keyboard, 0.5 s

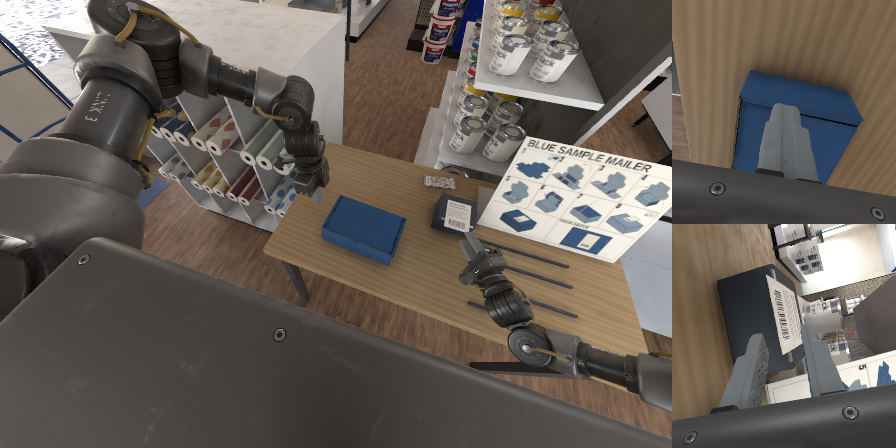R 396 600 318, -10 16 98, 6 -99 16, 28. L -56 534 422, 9 99 -5, 42 0 91, 0. Base. Camera 688, 0 85 53, 100 0 0

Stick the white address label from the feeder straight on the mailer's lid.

R> f2 w1 x3
